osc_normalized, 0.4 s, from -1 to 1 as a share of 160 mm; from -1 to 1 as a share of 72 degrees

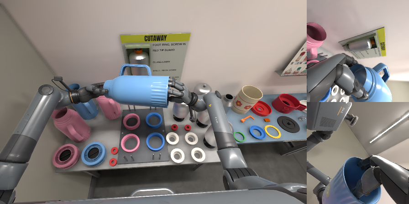R 493 -62 447, 16 99 1, -24 3 97, 90, tips 17 0 125, 29 106 123, 6 106 126, -17 101 123. L 546 172 437, -16 -97 16, -83 22 51, 77, tips 17 -2 125, 28 -94 125, 6 -97 124, -16 -89 121. Base. Camera 125 -4 869, 61 -3 -79, -5 -100 0

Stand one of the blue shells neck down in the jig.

[0.007, -0.005, -0.017, 0.000, 0.000, 0.000, -1.00, 0.004, -0.022, -0.017, 0.000, 0.000, 0.000, 0.000, 0.006, -0.008, -0.007, 0.026, -0.021, 0.000, 0.000, 0.000, 0.000, 0.000, 0.000, -0.29, 0.005, 0.008, 0.001, 0.000, 0.000, 0.000, 0.000, 0.000, 0.000, 0.000, -0.006, 0.000, 0.000, 0.000, 0.000]
